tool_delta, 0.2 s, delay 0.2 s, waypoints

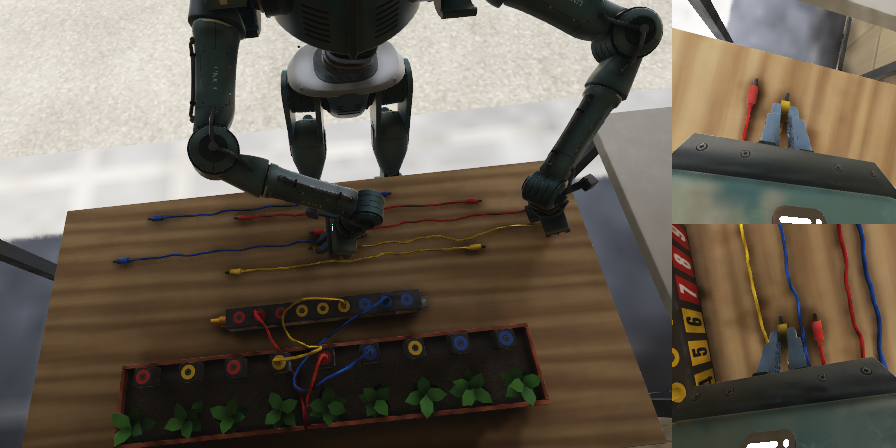R -71 878 323, -50 87 -5, -9 0 100, 11. L 477 877 376, 50 87 5, 10 0 -100, 11. Base. Camera 1729, -4 92 40, 100 4 0

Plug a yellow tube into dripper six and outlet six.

R528495457504484517489 L483521417496484485489 B500500500
